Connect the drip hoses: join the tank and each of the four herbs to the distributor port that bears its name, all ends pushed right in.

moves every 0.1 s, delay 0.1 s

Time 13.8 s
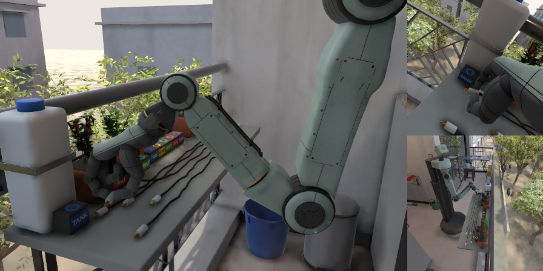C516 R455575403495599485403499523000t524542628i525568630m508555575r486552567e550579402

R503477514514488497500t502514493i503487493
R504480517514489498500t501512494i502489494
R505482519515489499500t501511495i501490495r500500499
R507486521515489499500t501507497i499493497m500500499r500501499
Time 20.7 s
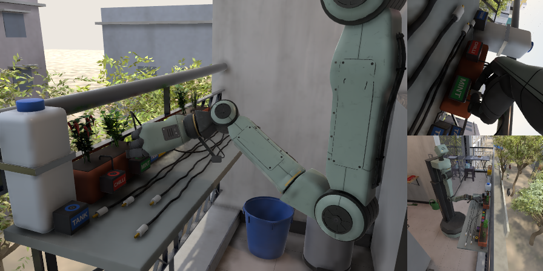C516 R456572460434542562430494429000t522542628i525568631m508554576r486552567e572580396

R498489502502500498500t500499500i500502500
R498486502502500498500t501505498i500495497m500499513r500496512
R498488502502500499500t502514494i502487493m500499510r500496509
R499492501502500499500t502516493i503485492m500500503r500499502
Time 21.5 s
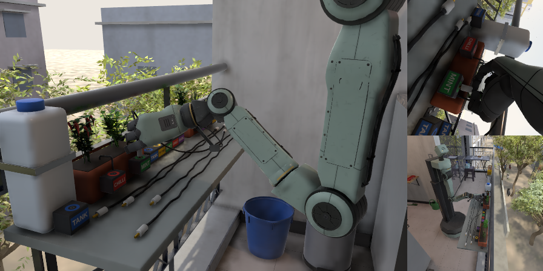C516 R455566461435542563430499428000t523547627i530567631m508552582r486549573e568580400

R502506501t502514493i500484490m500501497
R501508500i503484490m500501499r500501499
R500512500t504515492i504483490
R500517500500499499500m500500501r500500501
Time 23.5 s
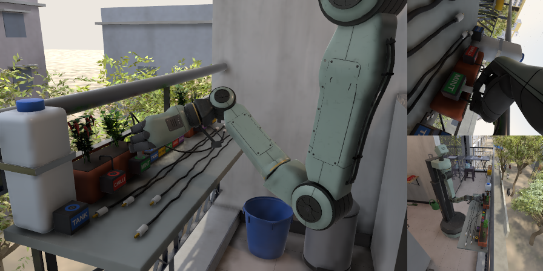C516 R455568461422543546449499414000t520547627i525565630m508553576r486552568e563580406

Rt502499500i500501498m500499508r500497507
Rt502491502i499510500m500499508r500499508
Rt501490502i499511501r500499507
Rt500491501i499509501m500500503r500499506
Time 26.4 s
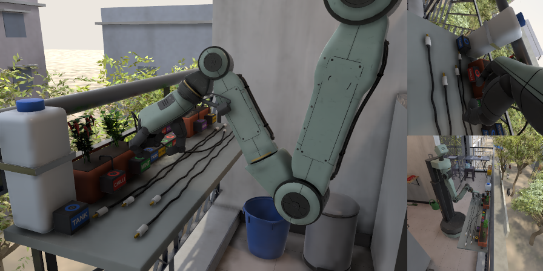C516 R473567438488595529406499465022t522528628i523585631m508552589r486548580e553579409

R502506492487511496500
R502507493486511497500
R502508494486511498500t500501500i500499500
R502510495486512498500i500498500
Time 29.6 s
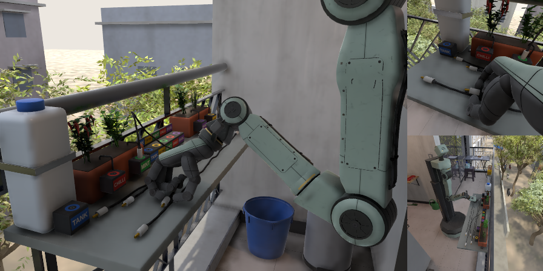C516 R481590422484588456406500534009t522537629i523577631m508552590r487549579e579579391

R510500496
R504500499
R497500502
hold
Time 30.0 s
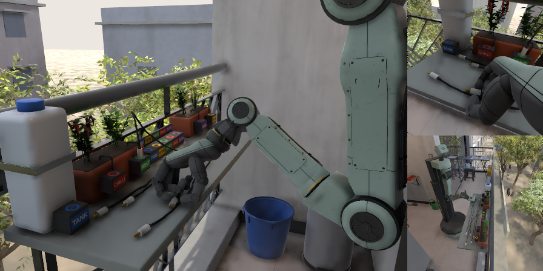C516 R484590421484588456406500534009t522537629i523577631m508552590r487549579e581579388

R498500501
hold
hold
R499492499504500498500t500498500i500501500
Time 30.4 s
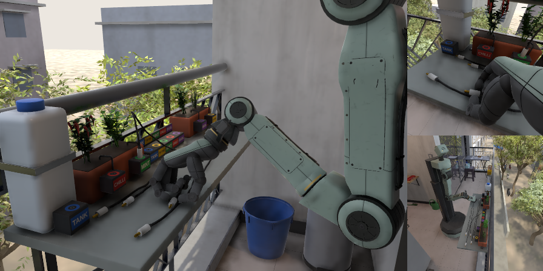C516 R484590421484588455406500534009t522537629i523577631m508552590r487549579e580579389

R496483498508500495500t500494500i500505500
R490473495511500494500t500491500i499508500
R484469493512500493500t500490500i499510500
R479475492512500493500t499490504i498510503
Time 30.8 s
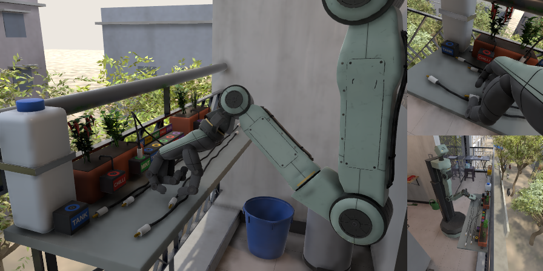C516 R482583420489593465406502534017t522531629i523582631m508552590r487549579e576580394

R475483490511500493500t497490509i497510508
R472491488511500493500t496490514i497510513
R469497486511499493500t499491514i499509515
R475502488511499494500t501492511
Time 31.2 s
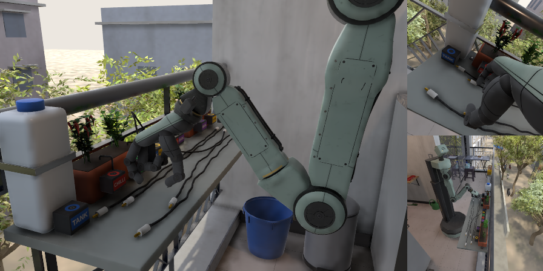C516 R472575417500598482407506536037t520518638i520596640m508552590r487549579e559580403

R484504492510499495500i501503504
R493503496507500496500i500501501
R498501499t501499500
Rt500500499
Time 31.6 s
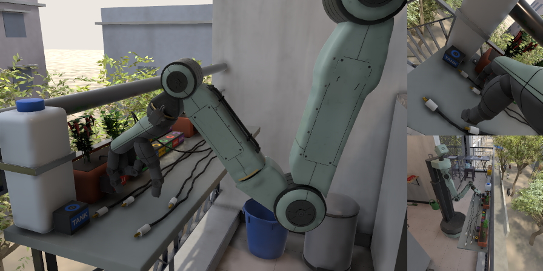C516 R464576413508600497407509536048t520510649i520602650m508552590r487549579e548578402

Rt499500499
hold
R498506502498499498500
R495514503497499494500
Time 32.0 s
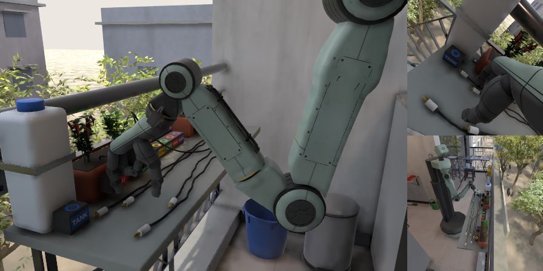C516 R464577414508600497407509536048t520510648i520603650m508552590r487549579e548578402

R494517503497500493500
R496516502498500495500
R503511502
R511504503
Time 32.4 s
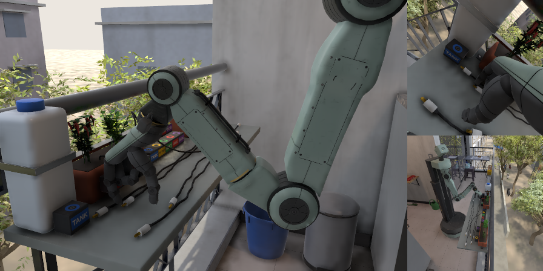C516 R462583415517598493408518535048t520510648i520603650m508552590r487549579e546578403

R516500504
R519500506
R518500506
R516500505
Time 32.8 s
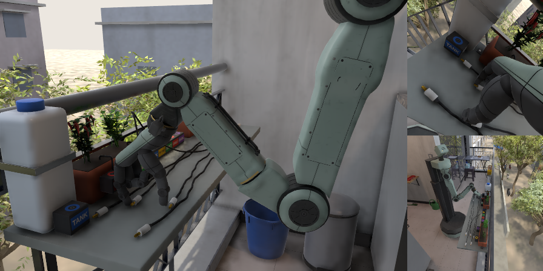C516 R469584416517598493408518535048t520510648i520603650m508552590r487549579e552579403

R510497503t500504496i500496496
R502494501t500508489i500493490
R497494503498500501500t501511482i501491485
R496496506496500503500t502509485i502492485
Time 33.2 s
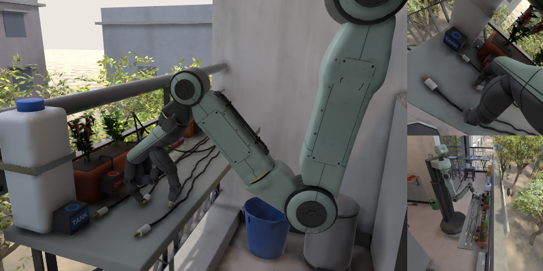C516 R473583418517598493408518535040t520515644i520597645m508552590r487549579e555579403

R497498508493499506500t502508492i502491491
R497499508490498508500t501508497i502491496
R497500508488498510500t500509499i501490499
R497501508487498511500i501495500
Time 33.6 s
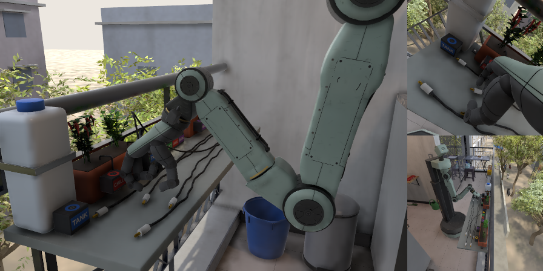C516 R471582420509598483406514531023t522527629i522585631m508552590r487549579e556580404

R497502508487498511500i500495500
R497504507487497510500t500499500i500497500
R498506505488497509500t501500500
R499506503489497508500t500502500
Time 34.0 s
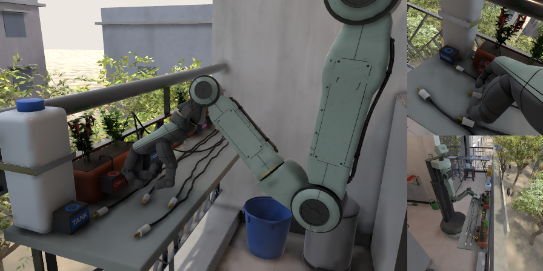C516 R469582423495593464403505526013t522533629i523578631m508552590r487549579e561580404

R500504501493498506500t500501500
R500501501497500503500t500504498i501494498m500500498r500500499
Rt500501500i500499500m499500500r500500501
Rt500504499i500497499m500500499r500500499
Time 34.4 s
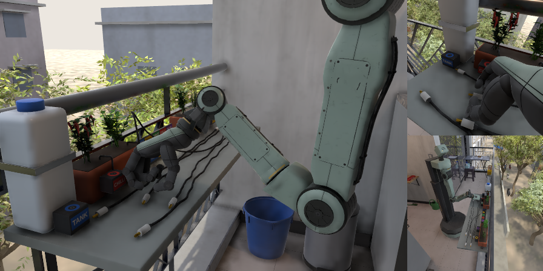C516 R469584423488588453403499522010t522534628i524576630m508552589r487549579e564580403

Rt500500501i500503501m500500501r500500501
R500500502500497499500
R500501506500493499500
R501501511500490499500
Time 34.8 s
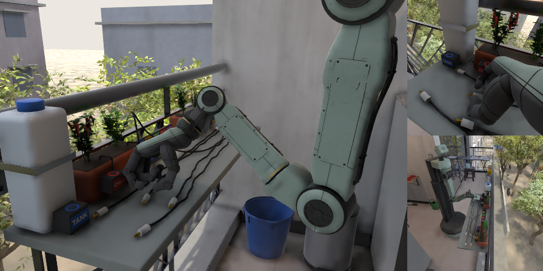C516 R469584423489588453402499521009t522536629i524576630m508552589r487548580e564580403

R501500514500488499500
R501499513500489500500
R501500510501490500500
R501500506501494499500
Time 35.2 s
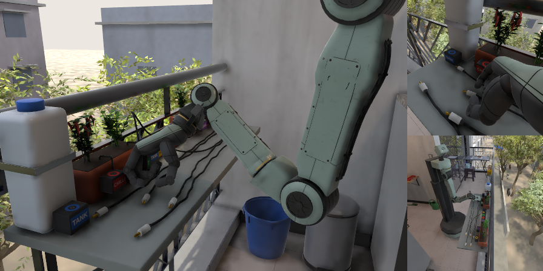C516 R469584429498588452400500505009t522536629i524577630m508552589r487549580e557579410

hold
hold
R497505494499500501500
R495511489
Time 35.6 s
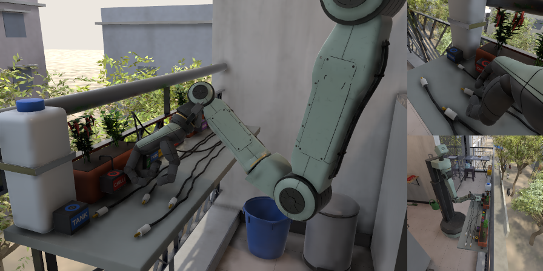C516 R470584430501588453400501500009t522536629i524577630m508552589r487549580e555579412

R496513490499499500500
R498512494
R502508498
R505503499
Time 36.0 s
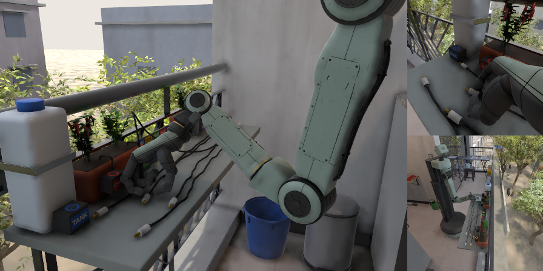C516 R468589426501587452400500498009t522536629i524577630m508552589r487549580e557579409

R507499500
R506499500
R501500500
R496500500
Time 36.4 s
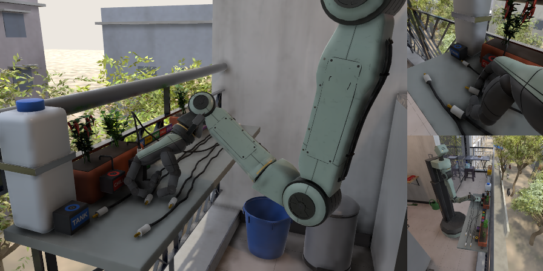C516 R470590426501587452400500499009t522536629i524577630m508552589r487549580e558580408

R496500500
hold
hold
R498504500500500501500
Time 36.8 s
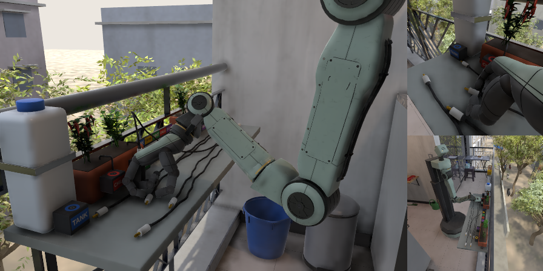C516 R469590426501587452400500499009t522536629i524577630m508552589r487549580e558579409

R496507500500499501500t500502500i500498500
Rt500505500i500495500
R499501500
Ri501495500
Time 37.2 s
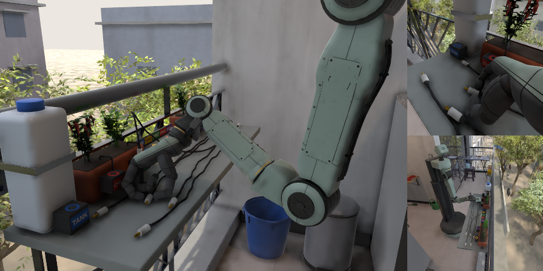C516 R468592426501587451400499498006t523538629i524575631m508552589r487549580e558579409

Ri501495500
Ri501495500
Rt500501499i500497499r500500499
Rt501508496i501492495m500500497r500500497
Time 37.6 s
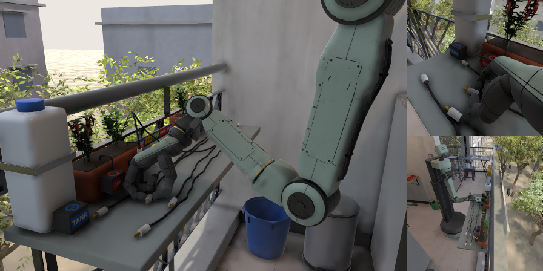C516 R468591426501587452400499498001t523540629i525569631m508552589r487549580e558579408

Rt502517492i503484491m500500496r500500496
Rt501514494i502487493m500500496r500500496
Rt501508497i502492496m500500496r500500497
Rt501507497m500500496r500500497
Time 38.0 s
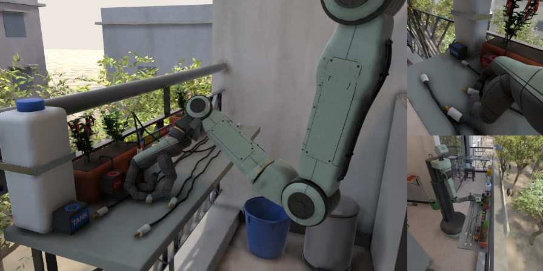C516 R468592426501587452400499498000t522542628i524568630m508552586r487549576e558579408

Rm500500496r500500497
Rm500500496r500501497
Rm500500496r500501497
hold
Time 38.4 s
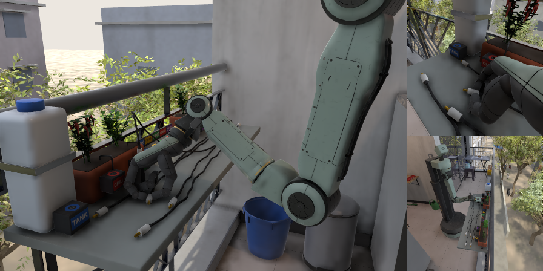C516 R468592426500587452400499498000t522542628i525568630m508552581r487549572e558579408

R499494500502499500500m500501497r500501497
R499488500505498500500
R498485500509495501500
R498484499513493501500t501508496m500501499r500501499
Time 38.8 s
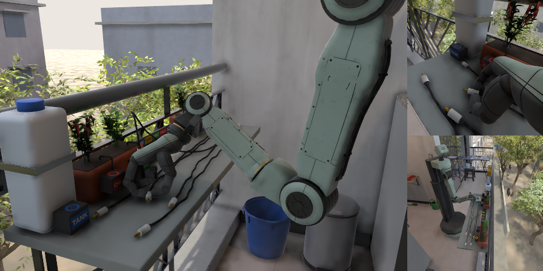C516 R468589426501589455400499496000t522542628i525568630m508553577r486550569e557579409

R497482499516493501500t502510495i501490494
R495481500516493502500t502508497i501492496r500501499
R494479500516492503500t501510496i501490495
R493479500516492504500t501509496i501491495
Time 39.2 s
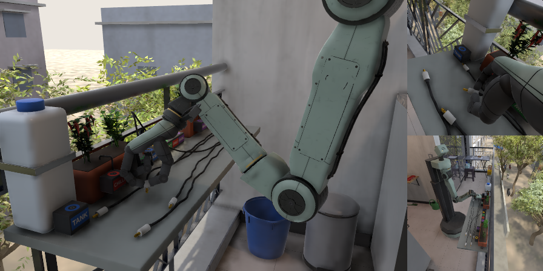C516 R467582427502597476401499486000t522542628i525568630m508554576r486551568e552578411

R493479500516492504500t501507497i501493496
R493479500516492504500
R492479500516492505500
R491480500516493505500
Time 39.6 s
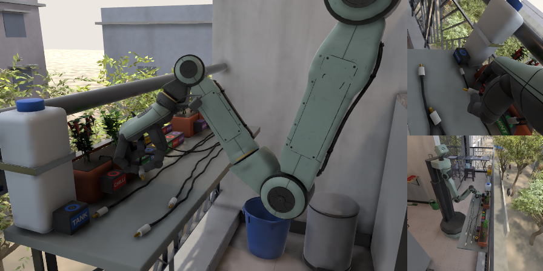C516 R463573428498600501404498473000t522542628i524568631m508554576r486552567e545577412

R491481500516493506500
R491481500515492506500
R490483500515492506500
R490486501515493507500
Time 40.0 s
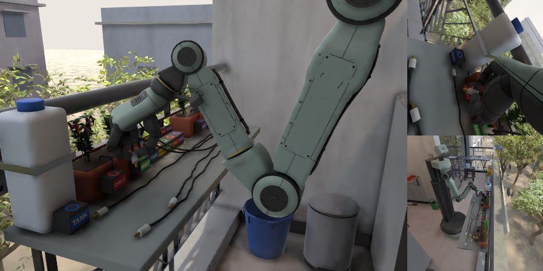C516 R459564429488596524408498462000t522542628i524568631m508554576r486552567e541576412

R490489501515493508500
R491492501515493509500
R491497501514493509500
R491501501514493509500t502508496i502492495
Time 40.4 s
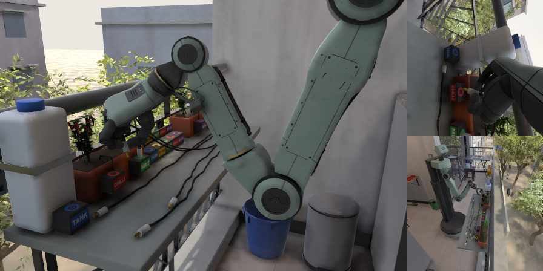C516 R454558431473586543413497452000t522542628i524568631m508554576r486552567e542576409

R491504501514492509500t502510495i502490494
R492507501514492510500t501512494i502488493
R492510501513493511500t502513494i503487493
R493513501513493511500t502515493i503485492
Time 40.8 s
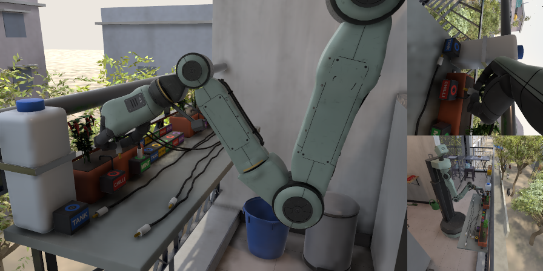C516 R449560432455569557420497440000t522542628i525568630m508554576r486552567e556580403

R494514501513493511500t502517491i502484490
R496512501512493512500
R498510501510493511500t503518490i502482489
R499507501509494509500
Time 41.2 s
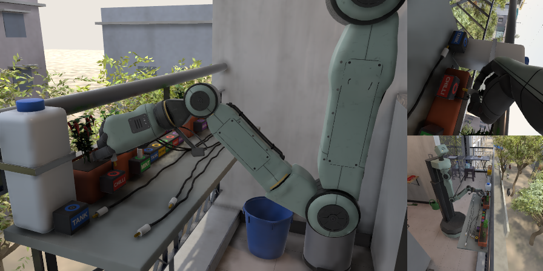C516 R446564432441551562426496433000t522542628i527568631m508554576r486552567e568580400

R499504500505497505500t503517492i502484491
R500501500502499502500t503515493i503486492
Rt502511495i502490494m500500499r500501499
R500500500t502508496i502491495
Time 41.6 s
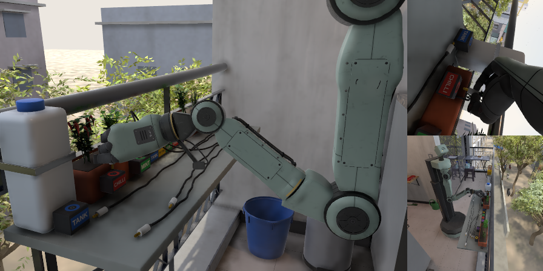C516 R445565433433541562430496428000t522542628i524568631m508554576r486552567e574580398

R500501500
R500505500503501500500r500499501
R500509500506501500500
R500509499505500500500
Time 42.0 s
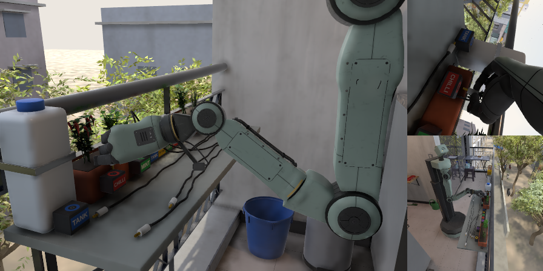C516 R445566433434539564430497429000t523542628i525568631m508554575r486552567e575580398

R501507499
R501507500
R500507500
R501507500500494499500t501510496m500500501
